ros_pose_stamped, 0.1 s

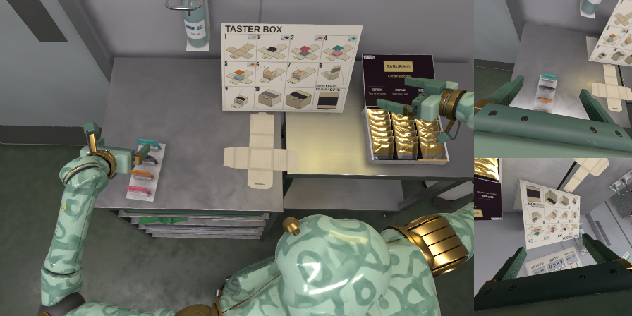R 411 -397 1174, 74 35 -57, -32 93 16, 110. L 548 295 1105, 59 -31 -75, -47 -88 -1, 110. Base. Camera 117 144 1934, 33 -13 -93, -35 -94 0
right_pose: {position: {x: 0.4113, y: -0.3972, z: 1.1736}, orientation: {x: -0.111, y: 0.879, z: 0.144, w: 0.442}}
right_gripper: {position: 0.1100}
left_pose: {position: {x: 0.5475, y: 0.2953, z: 1.1052}, orientation: {x: 0.907, y: -0.229, z: 0.345, w: 0.081}}
left_gripper: {position: 0.1100}
base: {forward: 0.0000, left: 0.0000, turn_left: 0.000}

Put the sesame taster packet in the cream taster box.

right_pose: {position: {x: 0.4054, y: -0.3810, z: 1.1670}, orientation: {x: -0.011, y: 0.903, z: 0.183, w: 0.387}}
left_pose: {position: {x: 0.5581, y: 0.2903, z: 1.0736}, orientation: {x: 0.906, y: -0.227, z: 0.347, w: 0.085}}
base: {forward: 0.0001, left: -0.0003, turn_left: 0.000}
